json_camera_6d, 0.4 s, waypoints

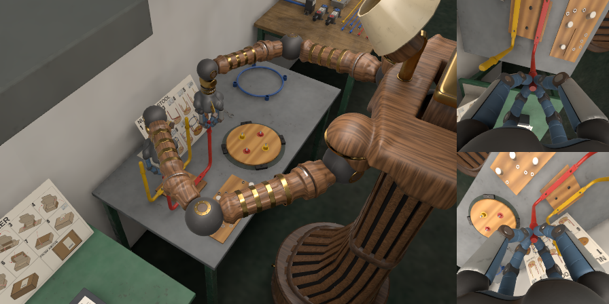R -82 -128 1758, -1 65 76, -87 -38 32, 10, tips 0 -14 178, 17 -2 179, -3 16 179, -13 -2 178. L -250 69 1584, -1 66 75, 89 -33 31, 11, tips 0 16 178, 16 1 178, 1 -15 179, -14 -1 179. Base. Camera 1579, 1 -66 -75
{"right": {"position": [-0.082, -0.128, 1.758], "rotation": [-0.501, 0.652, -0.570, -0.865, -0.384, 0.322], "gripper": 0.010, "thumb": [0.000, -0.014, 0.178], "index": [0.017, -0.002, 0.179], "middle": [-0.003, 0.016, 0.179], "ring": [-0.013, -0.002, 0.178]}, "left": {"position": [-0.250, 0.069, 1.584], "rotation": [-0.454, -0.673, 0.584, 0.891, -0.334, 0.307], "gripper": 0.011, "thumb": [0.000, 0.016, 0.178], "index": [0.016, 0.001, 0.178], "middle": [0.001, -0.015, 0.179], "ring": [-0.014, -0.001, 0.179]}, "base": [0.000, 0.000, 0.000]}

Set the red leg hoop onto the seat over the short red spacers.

{"right": {"position": [-0.030, -0.178, 1.778], "rotation": [-0.500, 0.651, -0.571, -0.866, -0.382, 0.323], "gripper": 0.000, "thumb": [0.000, 0.000, 0.170], "index": [-0.007, 0.001, 0.164], "middle": [0.003, -0.009, 0.163], "ring": [0.007, 0.002, 0.165]}, "left": {"position": [-0.199, 0.018, 1.605], "rotation": [-0.462, -0.669, 0.582, 0.887, -0.344, 0.308], "gripper": 0.000, "thumb": [0.000, 0.001, 0.169], "index": [-0.006, -0.001, 0.164], "middle": [-0.001, 0.008, 0.165], "ring": [0.008, 0.001, 0.165]}, "base": [0.000, 0.000, 0.000]}
